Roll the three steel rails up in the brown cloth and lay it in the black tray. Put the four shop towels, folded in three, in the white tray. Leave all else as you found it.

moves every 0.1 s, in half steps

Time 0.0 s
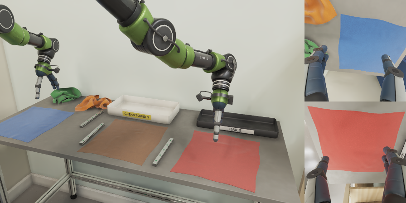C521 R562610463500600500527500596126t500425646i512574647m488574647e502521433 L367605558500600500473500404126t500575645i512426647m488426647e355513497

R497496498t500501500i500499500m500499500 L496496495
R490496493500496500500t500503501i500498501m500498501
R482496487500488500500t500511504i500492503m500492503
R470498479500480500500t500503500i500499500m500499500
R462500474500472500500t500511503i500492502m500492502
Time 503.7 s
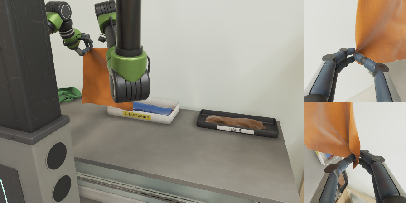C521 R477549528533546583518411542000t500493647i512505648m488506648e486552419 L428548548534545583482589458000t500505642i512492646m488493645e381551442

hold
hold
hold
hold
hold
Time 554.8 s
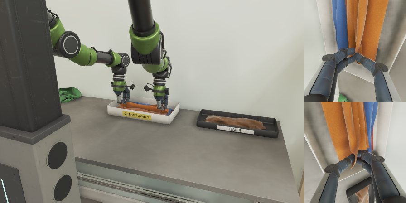C521 R515625550516591539534458584000t500494646i512505648m488506648e498536463 L464625570516591539465542416000t500505642i512492646m488494645e416536497

L490498479
hold
hold
L498498496
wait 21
R501494503501500498500 L501494503501498498500
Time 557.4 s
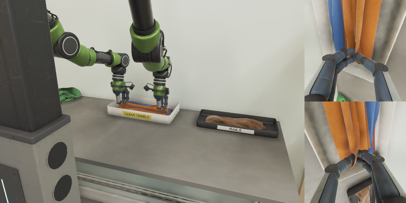C521 R515625550515592536535461585000t500494646i512505648m488506648e498535465 L464625568515592536465539415000t500505642i512492646m488494645e416537496

R503490507504500498500 L503490509
R505486511505500496500 L506488516504500498500
R507484515507500497500 L507486517507500497500
R507482515507502497500 L508484520508500496500
R507480517508502496500 L510482521508500496500
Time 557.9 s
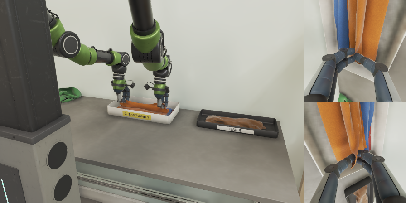C521 R516623552516591539534458584000t500494646i512505648m488506648e498535465 L465623571516591539466542416000t500505642i512492646m488494645e416536497

R509480518508500496500 L508482523508500496500
R508480520509500497500 L510482524508500496500
R510480521509500497500 L509482526509500497500
R510480521511500495500 L511482527509500497500
R511480522511500495500 L511480527511500495500
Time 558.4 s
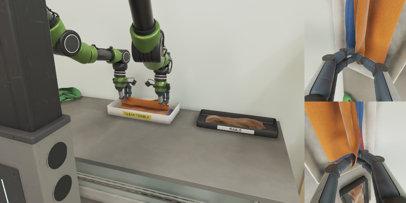C521 R518620557518588544533452581000t500494646i512505648m488506648e498535465 L467620577518588544467547418000t500505642i512492646m488494645e417535498

R510480524511500495500 L511480527511500495500
R512478525511500495500 L511478527511500495500
R511478527513500495500 L512478528513500495500
R511480527513500495500 L512480528513500495500
R512482525513500495500 L511482527513500495500
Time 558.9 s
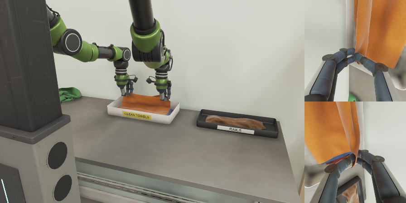C521 R520616562521584550532446578000t500494646i512505648m488506648e499534466 L469617582520585549468553422000t500505642i512492646m488494645e417534499

R512486525511500495500 L511484527512500494500
R512490525511500495500 L509488526511500495500
R510496524511500495500 L509494526511500495500
R510500524 L509500526509500497500
R510504521508500496500 L508506523509500497500
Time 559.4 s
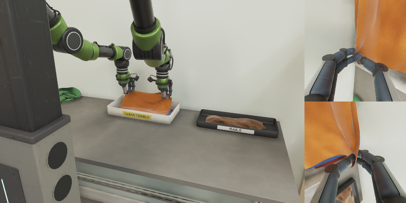C521 R522615568523579556530439573000t500494646i512505648m488506648e499533468 L472615588523580556470561426000t500505642i512492646m488494645e418533501

R509504518508500496500 L508506520509500497500
R505508511507500497500 L505510513
R502510504 L501510506505500496500
R502510501504500498500 L500512500504500498500
R501512498 L498514499
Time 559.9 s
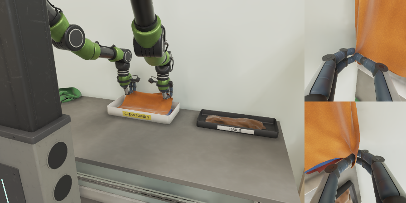C521 R524616571525577559529436571000t500494646i512505648m488506648e500531470 L473617591525577559472564429000t500505642i512492646m488494645e419531503

R499512497503500499500 L499516497503500499500
R499514497503500499500 L498514499
hold
hold
L498500496
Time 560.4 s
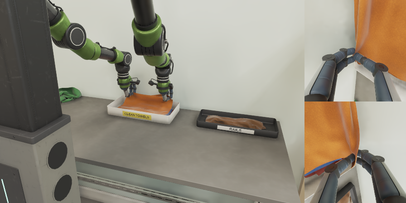C521 R524619571525576560529435570000t500494646i512505648m488506648e500530471 L473620591525576560472565430000t500505642i512492646m488494645e420530504

R498498496
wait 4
L498496499
hold
hold
hold
L498496496
hold
hold
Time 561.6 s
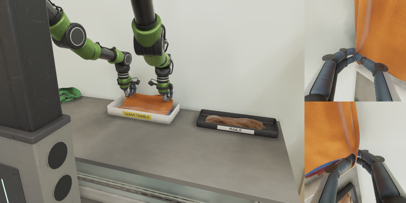C521 R524619571525576560529435570000t500494646i512505648m488506648e500530471 L473620592525576560472565430000t500505642i512492646m488494645e420530504

hold
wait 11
R499498494497500501500 L496498495497500501500
R498500492496500502500 L496500492
R496502488493500503500 L495500489493500503500
R495502487493500503500 L493502485493500503500
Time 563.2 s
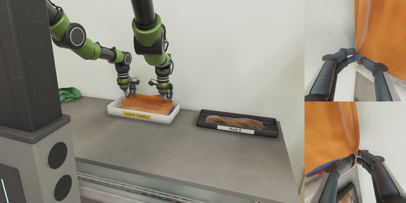C521 R523619570524577559529436571000t500494646i512505648m488506648e500530472 L473620591525577559471564429000t500505642i512492646m488494645e420529504

R494502484492500504500 L493500483492500504500
R493502483491500503500 L492502480492500504500
R493502478489500505500 L490502479489500505500
R492502477489500505500 L490502476489500505500
R489504473489500505500 L488502475489500505500
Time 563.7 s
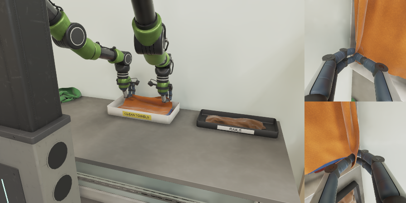C521 R522620567522581554531441575000t500494646i512505648m488506648e500529472 L471621588522581554470559425000t500505642i512492646m488494645e421529504

R489504470489500505500 L486500471489500505500
R487504466489500505500 L487502466489500505500
R487504466489500505500 L483502464489500505500
R485504465489500505500 L485502463489500505500
R485504465488500504500 L485502465489500505500
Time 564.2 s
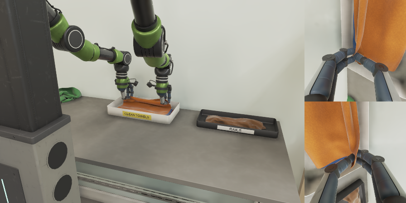C521 R520622562519585548533448579000t500494646i512505648m488506648e500531470 L469622582520585549468552421000t500505642i512492646m488494645e419532502

R487504466488500504500 L485502465488500504500
R487504469488500504500 L486502468488500504500
R489506470489500505500 L487504469489500505500
R488504472491500503500 L487504469489500505500
R489506473491500503500 L488504472489500505500
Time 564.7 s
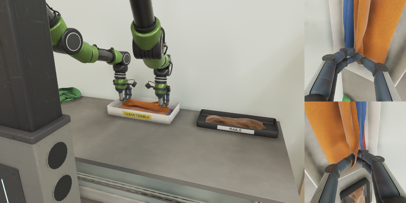C521 R518623556517589542534455583000t500494646i512505648m488506648e499533468 L467623576517589542466545417000t500505642i512492646m488494645e418534500

R491504474491500503500 L488504472491500503500
R492504477492500504500 L490504476492500504500
R492504480492500504500 L490504479493500503500
L493500485
R497500491
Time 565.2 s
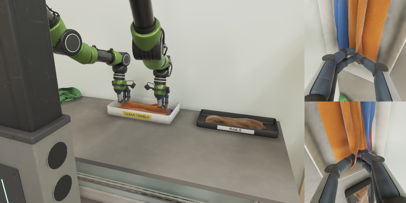C521 R516624552515592537535460585000t500494646i512505648m488506648e499533467 L465624571515592537465540415000t500505642i512492646m488494645e417535498

hold
hold
hold
L499498497
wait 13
R500498500 L501498503
R501498503501500498500 L503500507
R503498507 L504500512
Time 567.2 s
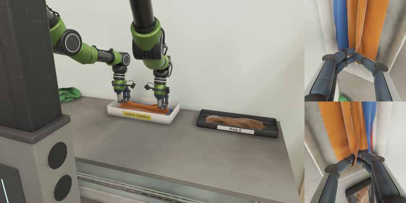C521 R516625552515592536535461585000t500494646i512505648m488506648e499533468 L465624572515592537465540415000t500505642i512492646m488494645e417534499

R504498508504500498500 L504500515503500499500
R506498509 L506500516
R504500508504500498500 L507500517
R504498508 L506498516503500499500
R503498507 L505498513
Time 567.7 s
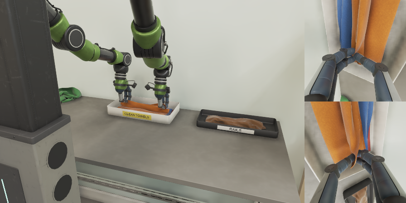C521 R517625554516591538535459584000t500494646i512505648m488506648e499531469 L466625575515591538466541415000t500505642i512492646m488494645e420531503

R502498504 L503498509503500499500
L501498503
hold
hold
hold
